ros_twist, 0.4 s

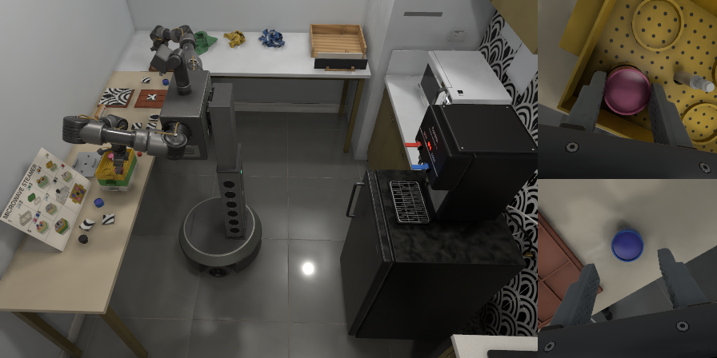R 388 -779 100, 13 -5 -99, -37 -93 0, 58. L 432 130 120, 29 7 -95, 23 -97 0, 41. Base. Camera -354 1400 1522, 1 -65 -76, -100 -2 0

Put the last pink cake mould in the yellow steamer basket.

right_twist: {linear: {x: 0.000, y: 0.000, z: 0.000}, angular: {x: 0.00, y: 0.00, z: 0.00}}
right_gripper: {position: 0.058}
left_twist: {linear: {x: 0.000, y: -0.001, z: 0.000}, angular: {x: 0.00, y: 0.02, z: 0.00}}
left_gripper: {position: 0.056}
cmd_vel: {linear: {x: 0.000, y: 0.000}, angular: {z: 0.000}}
